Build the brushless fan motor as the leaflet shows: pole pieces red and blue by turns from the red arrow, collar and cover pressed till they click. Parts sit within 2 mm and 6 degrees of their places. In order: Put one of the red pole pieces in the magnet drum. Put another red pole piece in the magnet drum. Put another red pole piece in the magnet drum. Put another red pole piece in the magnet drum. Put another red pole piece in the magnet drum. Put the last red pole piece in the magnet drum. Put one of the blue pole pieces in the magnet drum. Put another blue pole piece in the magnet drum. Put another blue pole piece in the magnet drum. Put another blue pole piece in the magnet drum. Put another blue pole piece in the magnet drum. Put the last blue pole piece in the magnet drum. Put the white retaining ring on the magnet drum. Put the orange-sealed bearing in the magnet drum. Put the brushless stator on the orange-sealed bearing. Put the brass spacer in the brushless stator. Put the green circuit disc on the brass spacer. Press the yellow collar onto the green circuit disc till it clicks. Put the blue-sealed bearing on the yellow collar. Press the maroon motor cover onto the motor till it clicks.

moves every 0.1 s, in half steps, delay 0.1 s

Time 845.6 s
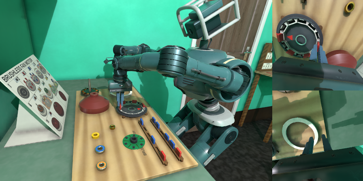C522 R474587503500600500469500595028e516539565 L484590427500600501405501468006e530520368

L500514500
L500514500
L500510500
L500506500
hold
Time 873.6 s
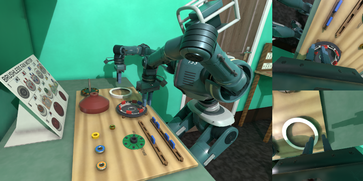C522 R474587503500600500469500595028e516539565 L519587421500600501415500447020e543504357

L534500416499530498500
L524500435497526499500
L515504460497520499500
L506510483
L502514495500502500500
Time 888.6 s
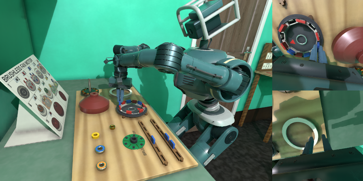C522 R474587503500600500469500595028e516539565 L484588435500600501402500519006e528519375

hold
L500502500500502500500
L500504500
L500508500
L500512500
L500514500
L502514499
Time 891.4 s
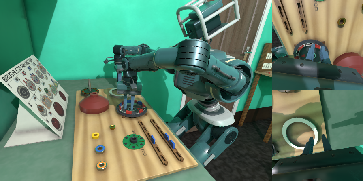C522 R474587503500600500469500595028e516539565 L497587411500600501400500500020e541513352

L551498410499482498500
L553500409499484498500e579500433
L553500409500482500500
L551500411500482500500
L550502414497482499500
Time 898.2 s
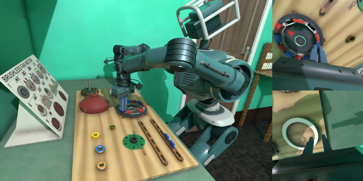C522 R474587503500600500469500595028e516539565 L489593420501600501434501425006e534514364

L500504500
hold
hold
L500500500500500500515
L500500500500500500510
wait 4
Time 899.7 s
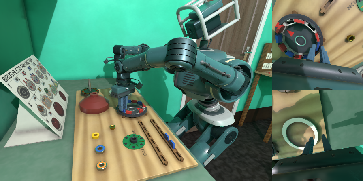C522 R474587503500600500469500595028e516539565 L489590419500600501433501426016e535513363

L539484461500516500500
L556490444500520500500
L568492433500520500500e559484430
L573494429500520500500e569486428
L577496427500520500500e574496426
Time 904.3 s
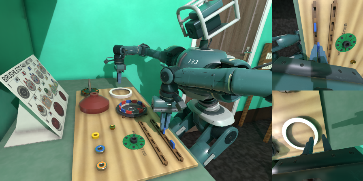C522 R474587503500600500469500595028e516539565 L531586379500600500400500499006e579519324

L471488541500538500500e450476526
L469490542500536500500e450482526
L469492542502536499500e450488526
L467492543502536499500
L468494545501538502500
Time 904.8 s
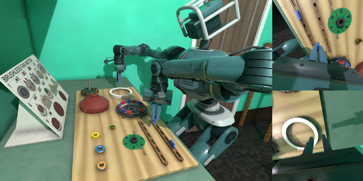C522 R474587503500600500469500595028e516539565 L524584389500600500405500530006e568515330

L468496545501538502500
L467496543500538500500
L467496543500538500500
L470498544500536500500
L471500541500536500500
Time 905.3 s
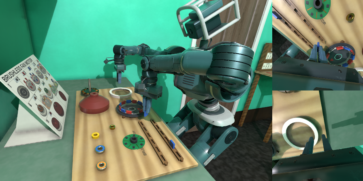C522 R474587503500600500469500595028e516539565 L515582401500600500421500562006e555514338

L468502540501538502500e462500536
L470504539501538502500
L473506536500536500500
L476510533500538500500
L482514526500536500500
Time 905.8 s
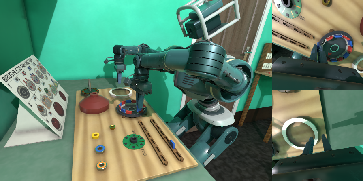C522 R474587503500600500469500595028e516539565 L508583412500600500447500585006e544515347

L488516518500534500500
L493518509500522500500
L497516503
L500512500
L500508500
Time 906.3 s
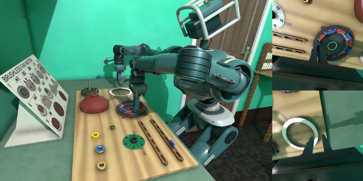C522 R474587503500600500469500595028e516539565 L505587416501600500468500595006e540518351

hold
L500502500
hold
hold
hold
L502496499497500510500
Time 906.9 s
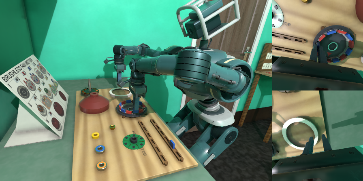C522 R474587503500600500469500595028e516539565 L504589416500600500468500595006e540519351

L502492499496500517500
L503488501495500521500
L501490502495500519500e510474503
L500496500496500512500
L500502500
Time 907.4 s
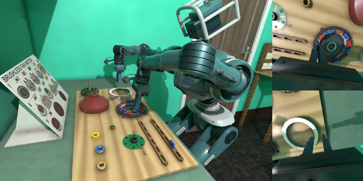C522 R474587503500600500469500595028e516539565 L505587416485599496468499595006e542514351

hold
L500502500
hold
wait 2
L500500500501500491500
L500500500504500483500
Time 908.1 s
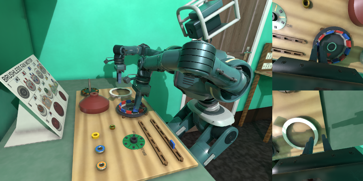C522 R474587503500600500469500595028e516539565 L505587416486599496468499595006e541515351

L497502499505500481500
L497502499506500483500
L500504500505500490500
L500504500
hold
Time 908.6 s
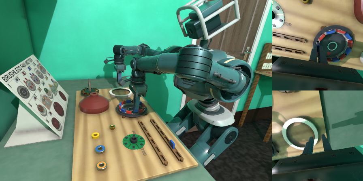C522 R474587503500600500469500595028e516539565 L505588416499600500468499595006e540518351

L500502500
hold
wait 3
L497500499
L497502499
L499506498497502499500
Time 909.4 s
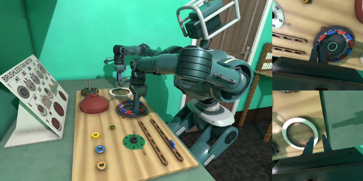C522 R474587503500600500469500595028e516539565 L504588416499600500468499595006e540518351

L500510500
L500512500500500500500
L500514500
L500514500
L500516500
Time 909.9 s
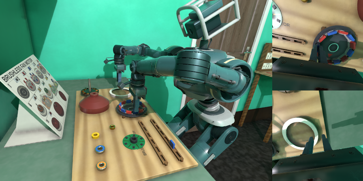C522 R474587503500600500469500595028e516539565 L504591416500600500468500595006e539520351

L500516500
L500512500
L500506500
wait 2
L500506500500500500514
L500506500500500500510
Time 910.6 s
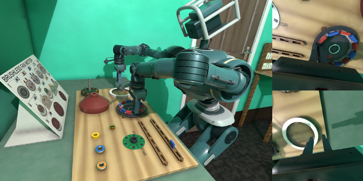C522 R474587503500600500469500595028e516539565 L504593416499600500468500595006e539521351

hold
hold
L500488500500498500504
L500470500500494500500
L502458495500484500500
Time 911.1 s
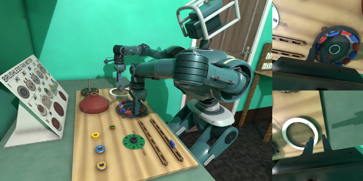C522 R474587503500600500469500595028e516539565 L504592416500600500467500595020e539520351

L508458486500474500500
L514462475500466500500e528470483
L521470466500462500500
L527478459500462500500
L531486454500462500500
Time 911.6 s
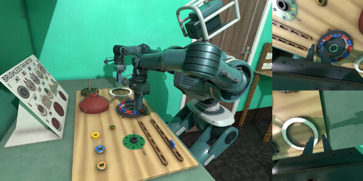C522 R474587503500600500469500595028e516539565 L508583410499600500443500582020e547514345

L532492451500462500500
L532496451499462498500
L534498448499464498500
L535500448500464500500e554500462
L535502448500464500500e558500462
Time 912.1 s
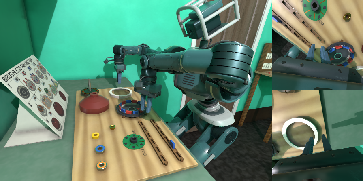C522 R474587503500600500469500595028e516539565 L517581396500600499418500557020e560513334

L535504448500462500500e559506464
L537506445500462500500e561514463
L537508445500464500500e562514467
L535508448500464500500e560518472
L534510448499462498500
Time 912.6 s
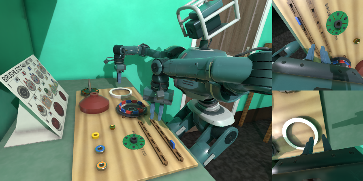C522 R474586503500600500469500595028e516539565 L526582383499600500404499529020e574516327

L534510448499462498500
L532510449500462500500
L531510454500464500500
L530510456500464500500
L524510463500462500500
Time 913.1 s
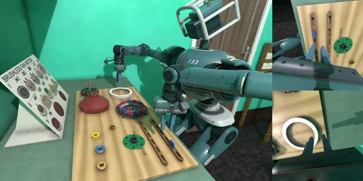C522 R474587503500600500469500595028e516539565 L534585370500600500400500495020e591523320

L519508471500462500500
L512508480500472500500
L505512492
L501514497
L500510500500500500500
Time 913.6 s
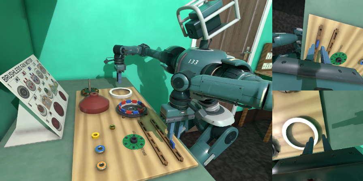C522 R474587503500600500469500595028e516539565 L539588363499600501405500468020e600529318

L501506502
hold
L500502500
hold
hold
hold
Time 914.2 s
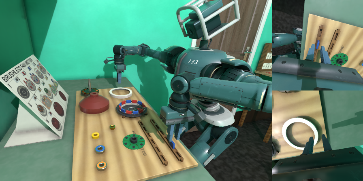C522 R474587503500600500469500595028e516539565 L539589363499600501405500468020e600530318

L499508498
L499516498
L500520500e496496501
L501520502
L500514500
L502510499
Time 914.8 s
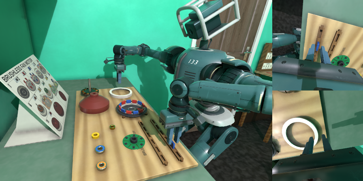C522 R474587503500600500469500595028e516539565 L539593363499600500405500468020e599529318

L500506500
hold
hold
L500500500500500500480
hold
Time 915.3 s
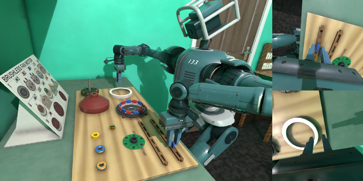C522 R474587503500600500469500595028e516539565 L539595363499600501405500468020e599530318

hold
hold
hold
hold
L500488500
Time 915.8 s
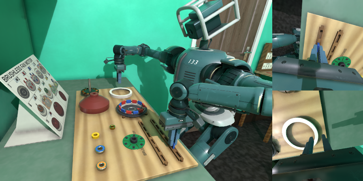C522 R474587503500600500469500595028e516539565 L539595363499600501405500468006e599530318

L498474505500504500500
L491470527500510500500
L481470550499516498500
L471472575499520498500
L465474593500520500500e401440532
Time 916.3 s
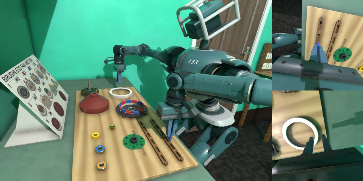C522 R474587503500600500469500595028e516539565 L536588370500600500403500477006e593525319

L461476605501520502500e391440546
L460478606503520501500e393450557
L461484605502520499500e398460563
L461486605502520499500e402468573
L460490608503522501500e407476581
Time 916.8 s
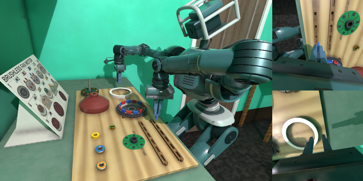C522 R474587503500600500469500595028e516539565 L525582401501600500400501497006e560510337

L460494608503522501500
L462504601501520502500
L465512593501520502500
L475520568503518501500
L485526538502514499500
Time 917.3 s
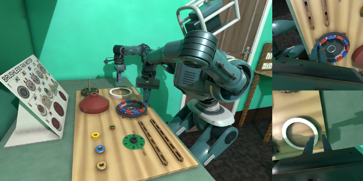C522 R474587503500600500469500595028e516539565 L517583425500600500401500515006e543508355

L492524514500508500500
L497518503
L500512500
L500508500
hold
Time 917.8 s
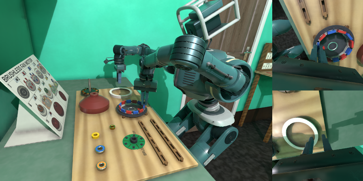C522 R474587503500600500469500595028e516539565 L515588428501600500402501520006e538512359

L500502500
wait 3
L497502499
L497504499503500501500
L500506500
L500510500500500500500
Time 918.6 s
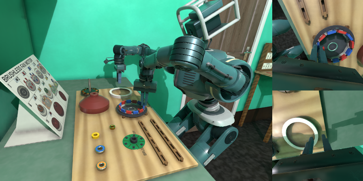C522 R474587503500600500469500595028e516539565 L515589428500600501402500519006e538512359

L500512500
L500514500
L500514500e498500505
L500514500
L500510500
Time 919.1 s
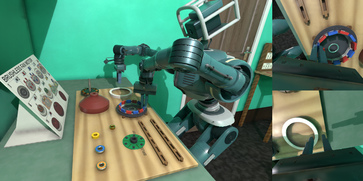C522 R474587503500600500469500595028e516539565 L515593428500600501402500519006e537513360

hold
L500502500
hold
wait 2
L500500500500500500514
L500500500500500500510
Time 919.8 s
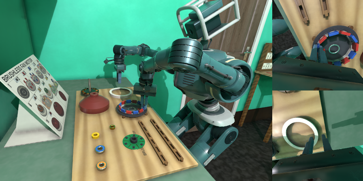C522 R474587503500600500469500595028e516539565 L515594428500600501402500519006e536513360

hold
hold
L500492500
L499476498500502500500
L495470487500508500532
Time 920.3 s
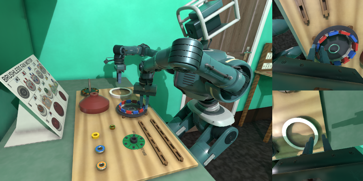C522 R474587503500600500469500595028e516539565 L515591428500600501402500520016e537513359

L485478467500518500500
L474488439500526500500
L465492415500530500500
R500508496 L461494399500530500500
R502522489 L458498396498530501500
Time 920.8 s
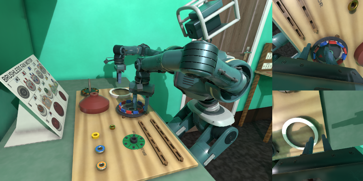C522 R474587503500600500469500595028e516539565 L509588413500600501408500539048e543514350

R504528488 L457498394498528501500
R502522493 L458498396497528499500e536514460
R502514499 L457500394497528499500e532514466
R500510500 L458500396500528500500e529518469
R500506500 L458500396500528500500e523518476
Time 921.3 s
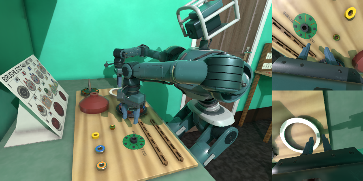C522 R474592501500600500469500595028e515540564 L496587382501600501423500564048e554521335

R500504500 L458500396498528501500
L457502394498528501500
L458502396498528501500
L456500397498528501500
L458500398497530499500
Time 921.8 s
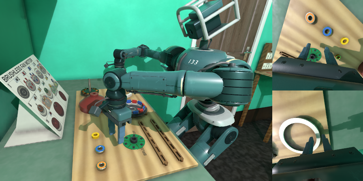C522 R474593501500600500469500595028e515541564 L486587357500600501439499580048e557525332

L463502411498532501500
L471502432500530500500
L481500456500522500500
L491500482498512501500
hold
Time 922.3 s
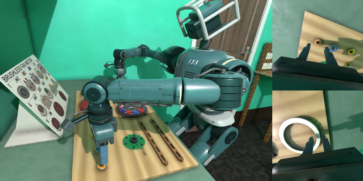C522 R474593501500600500469500595028e515541564 L478588339500600501461499592048e553529334

hold
hold
R498510501
R496520500
R496526501
R498524501
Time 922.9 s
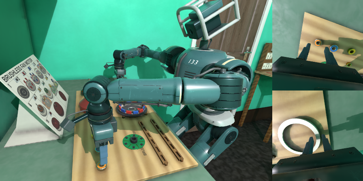C522 R474595501500600500469500595028e515541564 L478587339500600500461500592048e553529334

R500518500
R500510500
R500506500
hold
hold
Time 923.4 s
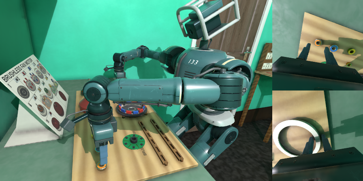C522 R474599501500600500469500595028e515542564 L478587339500600500461500592048e553529334

R500500500500500500472
hold
hold
hold
hold
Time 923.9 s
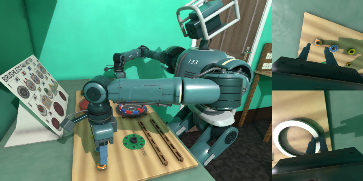C522 R474599501500600500469500595014e515542564 L478587339500600500461500592048e553529334

hold
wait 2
R502484495
R504466488e493486492
R510458466e480482482
R519460445e470482473
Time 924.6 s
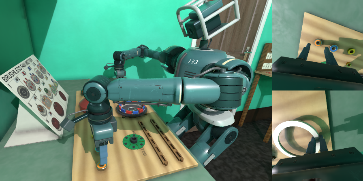C522 R475593498499600500469500595014e513540563 L478587339500600500461500592048e553529334

R527468425 Le501494502
R532474412
R536482405
R536490405499500498500
R533494403
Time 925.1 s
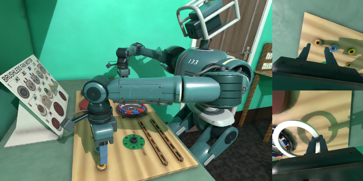C522 R483587474500600500469500595014e500536548 L478587339500600500461500592048e553528334

R534498405500500500500
R533500408
R532500410
R525502426
R518504448
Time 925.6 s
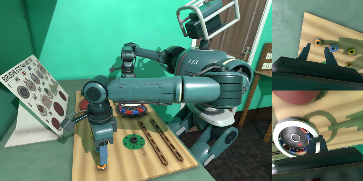C522 R491587452500600500469500595014e490534529 L478587339500600500461500592048e553528334

R509508473
R503512492
R500512500
R500508500
R500504500
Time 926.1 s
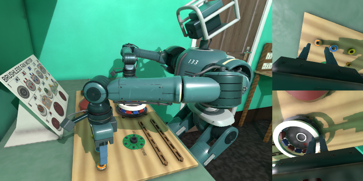C522 R493590447500600500469500595014e488535522 L478587339500600500461500592048e553528334

hold
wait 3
R499500498
hold
R499502498
R499504498
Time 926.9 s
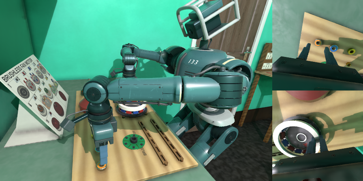C522 R493590447500600500469500595014e488535522 L478587339500600500461500592048e553528334

R499508498
R499510498
R500512500e500500500
R500512500e500498500
R500510500
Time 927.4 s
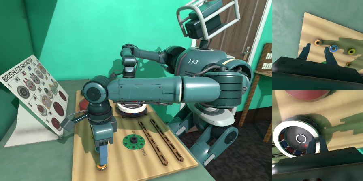C522 R493593446500600500469500595014e488536521 L478587339500600500461500592048e553528334

R500508500
R500506500
R500504500
hold
hold
